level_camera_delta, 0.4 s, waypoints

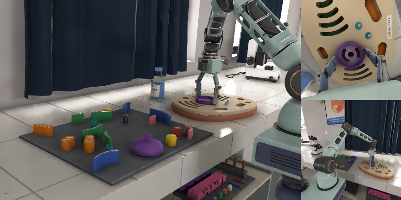R 273 340 1386, 0 100 0, 54 0 -84, 102. Base. Camera 400, 1 25 97, 100 -5 0

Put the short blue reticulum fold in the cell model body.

R500494500500499500510 B500500500
